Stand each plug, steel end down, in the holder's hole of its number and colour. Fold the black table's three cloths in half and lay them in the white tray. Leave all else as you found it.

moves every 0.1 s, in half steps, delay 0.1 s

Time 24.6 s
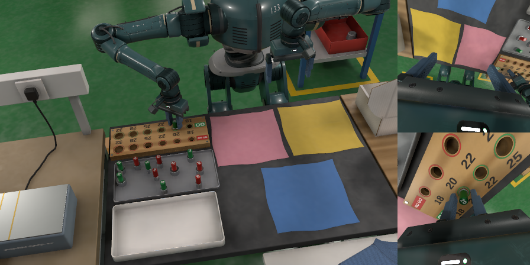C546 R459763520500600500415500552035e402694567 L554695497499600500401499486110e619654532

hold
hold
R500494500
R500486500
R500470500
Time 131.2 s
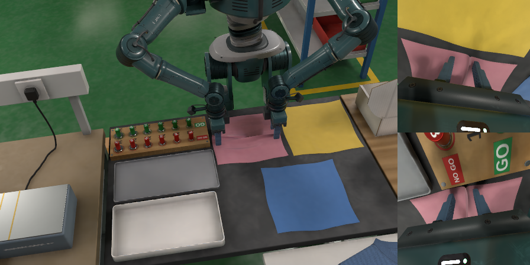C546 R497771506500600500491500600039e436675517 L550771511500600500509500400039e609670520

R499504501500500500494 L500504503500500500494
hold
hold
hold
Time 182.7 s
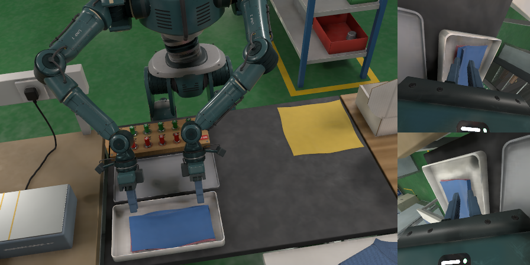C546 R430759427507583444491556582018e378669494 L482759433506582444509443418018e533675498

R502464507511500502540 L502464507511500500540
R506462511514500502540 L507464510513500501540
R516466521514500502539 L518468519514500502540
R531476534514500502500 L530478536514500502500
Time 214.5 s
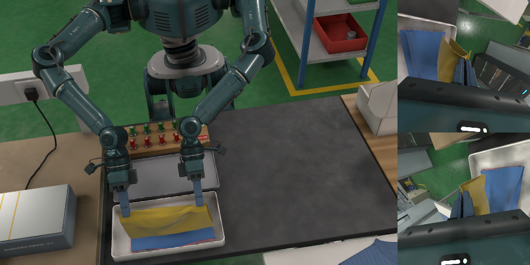C546 R432735405508575434492567574002e380664491 L483735411508574433509432427003e530669497

R502516486491500497500 L501516484492500500500
R501516493493500499500 L501516493493500499500
R500514503497500500500 L500516506
R498514514 L499514516500500500500
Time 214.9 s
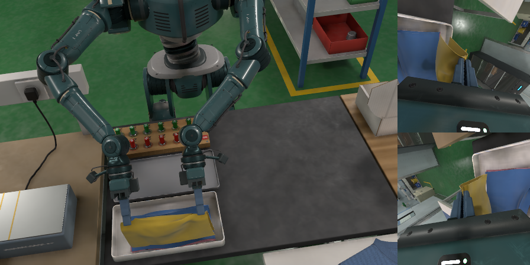C546 R432739401509570429493572570002e382669491 L483739407508569428508428431003e527673497

R497512521503500500500 L498514520503498500500
R497514524504500501500 L498514523506500500500
R494516524504500501500 L497514524506500500500
R495516523506500500500 L498514523504500501500
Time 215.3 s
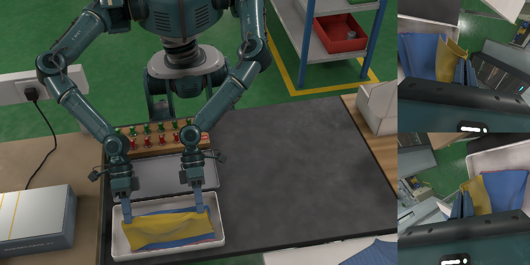C546 R431742405508571430493570571002e380670492 L483742411508570430508429430003e528673497

R497516524506500500500 L495516523504500501500
R497516524506500503500e496496502 L497516524506500500500
R495516523506500503500 L497516524507500501500
R497514521506500500500 L497516524507500501500
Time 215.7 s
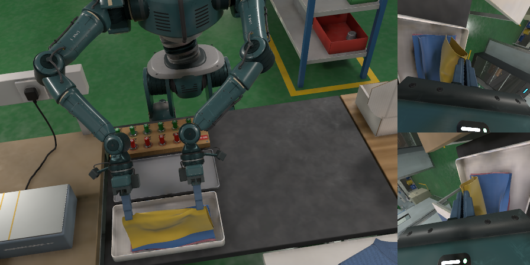C546 R431746411508574433492567574002e378670493 L482746417508573432508432427003e530674497

R495518523506500500500 L497518521
R498518523506500500500 L497518521504500501500
R498518523506500500500 L497518521506500500500
R497518521504500501500 L497518521506500500500
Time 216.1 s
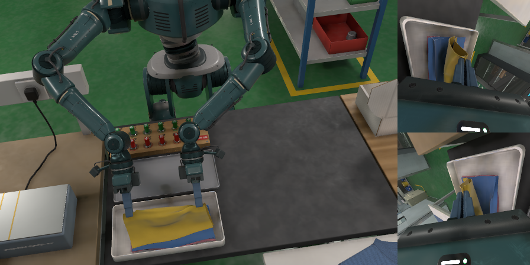C546 R430749415508577436492564576002e377670494 L482749422507576435508435425003e532675498

R497518521504500501500 L497518521506500500500
R496518519506500500500 L498518520504500501500
R496518519506500500500 L496518519504500501500
R496518519504500501500 L496518519506500500500
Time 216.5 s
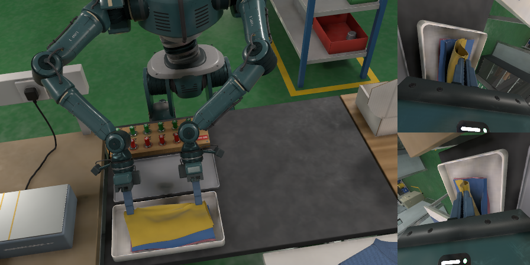C546 R429753420507579439492561579002e376672495 L481753426507578438509438422003e532676498

R498518517504500501500 L498518517506500500500
R499516516506500500500 L496518516504500501500
R499516516506500500500 L498516514504500501500
R498516514504500501500 L499514513504500501500
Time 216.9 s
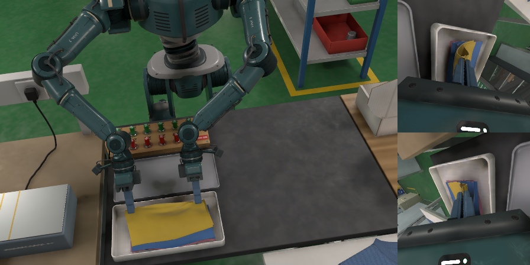C546 R429757424507581442492558581002e375673495 L480757430507581441509441420003e532678498

R498512511504500501500 L500512511504500501500
R499508507 L499508507503500500500
L499504504
hold
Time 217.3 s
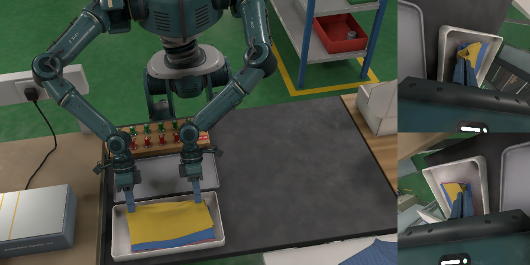C546 R428760426507583445492556583002e375674495 L480760432507582444509443418003e532679499

L500500500
hold
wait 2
R500500500500500500516 L500500500500500500515
hold
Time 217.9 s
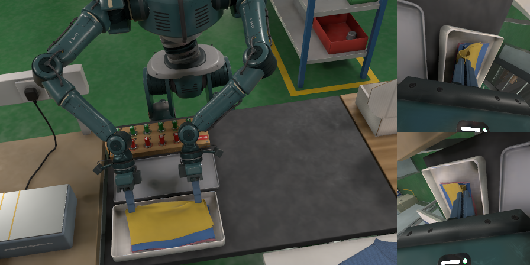C546 R428760426507583445492556583002e375674495 L480760432507582444509443418003e532679499

hold
hold
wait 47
R499498501 L500498500
R499496504 L500496503
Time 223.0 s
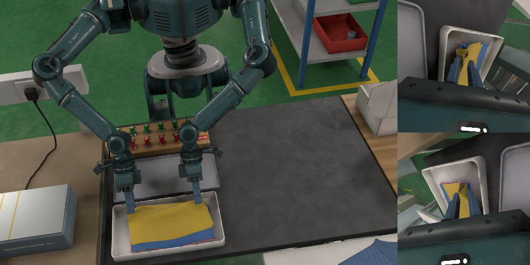C546 R428760426507583445492556583018e375674495 L480760432507582444509443418018e532679499

R500490506 L499490507
R500486508 L499486510
R498484511e493486502 L499484510
R496482510 L498482511
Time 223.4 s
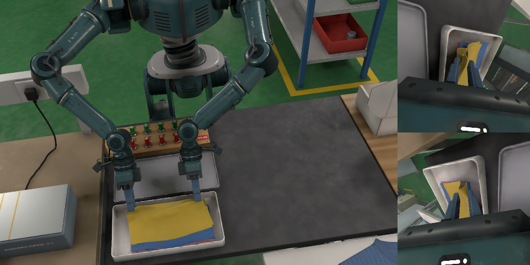C546 R428758428507583445492556583018e374673496 L480758434507582444509443418018e533678498

R498482511 L498482511
R499482513 L499482510
R499474507504500501500 L499476510504500501500
R500466506509500503540 L499468507507500501540
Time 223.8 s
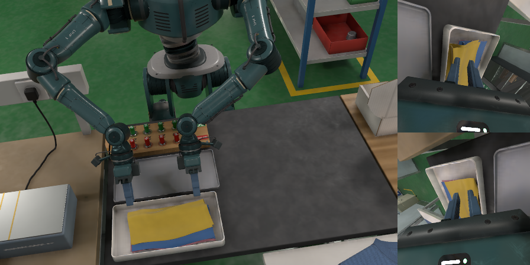C546 R428754430507583445492556583018e371670497 L479754436507582444509443418018e535675498

R500460506511500502540 L502460504511500500540
R502456504513500501540 L504454504514500502540
R504450507513500501540 L514450508514498502540
R509450511513500501540 L523450513513500501540
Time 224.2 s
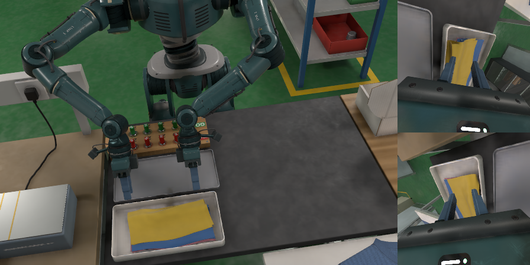C546 R428746431506587451491549587039e370664497 L480746438506587450510450414039e538669497

R512450517511500502540 L528450517511500500540
R513448518511500502540e504466498 L529448519510500501540e534462504
R513448518510500501540e504466498 L530448520510500501540e536460509
R513448518510500501535 L532448521510500501535
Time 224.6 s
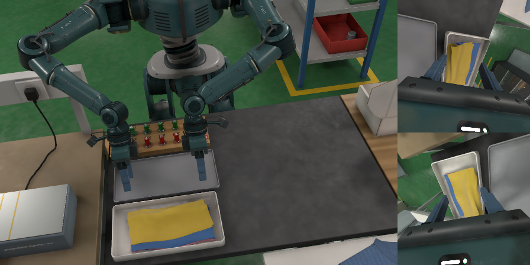C546 R430734435505591459491541591075e370657497 L485734441505591458510457410075e546661498

R513450518510500501500 L532450521510500501500
R513450518510500501500 L533450520510498501500
R513452518509500503500 L532452519510498501500
R513452515509500503500 L529454519510500501500
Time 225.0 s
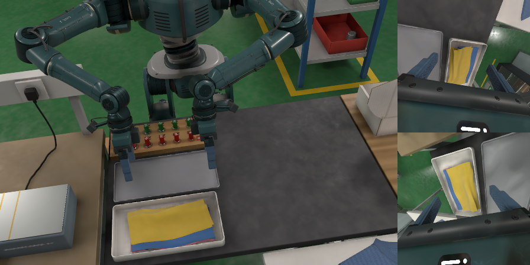C546 R433723439505594466490534593110e371651497 L492723446504593464511464407110e554654501

R510462512507500501500 L522462515508500500500
R506474508506500500500 L515474511506500500500
R503488506 L509486505
R501496501501500501500
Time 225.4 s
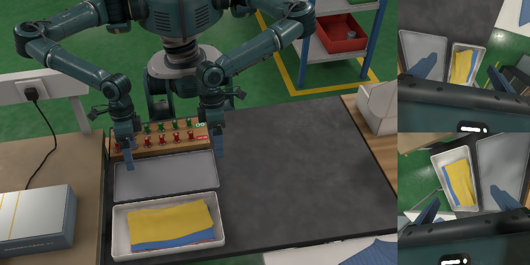C546 R436715442504596471490529595110e372648497 L498715449504595470511470405110e559650503

hold
hold
hold
hold
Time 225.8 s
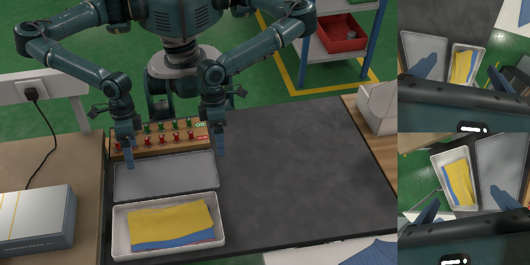C546 R436714442503596472490528595110e372647497 L498714449504595470511470405110e560650503

hold
hold
hold
hold
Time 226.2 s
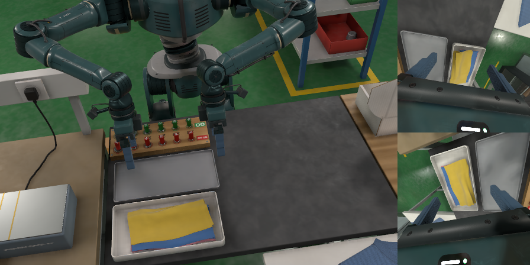C546 R436714442503596472490529595110e372647497 L498714449504595470511470405110e560650503

hold
hold
hold
hold
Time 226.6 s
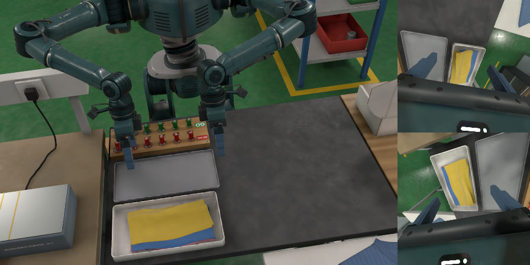C546 R436714442503596472490529595110e372647497 L498714449504595470511470405110e560650503

done
